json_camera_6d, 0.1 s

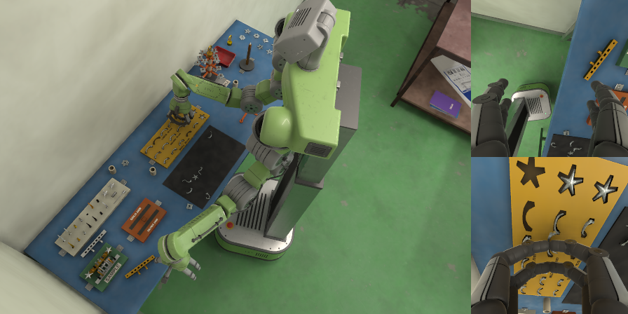R -256 -159 1728, -14 62 77, 94 32 -9, 0, tips 18 -6 131, 18 7 131, -18 6 130, -18 -6 130. L -208 385 1339, -9 46 88, -92 -37 11, 126, tips 18 74 147, 18 -74 147, -18 -74 147, -18 74 147. Base. Camera 1505, 9 -46 -88
{"right": {"position": [-0.256, -0.159, 1.728], "rotation": [0.302, -0.715, 0.631, 0.943, 0.322, -0.086], "gripper": 0.000, "thumb": [0.018, -0.006, 0.131], "index": [0.018, 0.007, 0.131], "middle": [-0.018, 0.006, 0.130], "ring": [-0.018, -0.006, 0.130]}, "left": {"position": [-0.208, 0.385, 1.339], "rotation": [-0.378, 0.803, -0.460, -0.922, -0.374, 0.105], "gripper": 0.126, "thumb": [0.018, 0.074, 0.147], "index": [0.018, -0.074, 0.147], "middle": [-0.018, -0.074, 0.147], "ring": [-0.018, 0.074, 0.147]}, "base": [0.000, 0.000, 0.000]}

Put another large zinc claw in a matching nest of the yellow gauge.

{"right": {"position": [-0.277, -0.189, 1.749], "rotation": [0.528, -0.609, 0.592, 0.827, 0.528, -0.196], "gripper": 0.000, "thumb": [0.018, 0.002, 0.125], "index": [0.018, -0.006, 0.123], "middle": [-0.018, -0.006, 0.123], "ring": [-0.018, 0.006, 0.123]}, "left": {"position": [-0.208, 0.386, 1.339], "rotation": [-0.378, 0.803, -0.461, -0.922, -0.373, 0.106], "gripper": 0.126, "thumb": [0.018, 0.074, 0.147], "index": [0.018, -0.074, 0.147], "middle": [-0.018, -0.074, 0.147], "ring": [-0.018, 0.074, 0.147]}, "base": [0.000, 0.000, 0.000]}
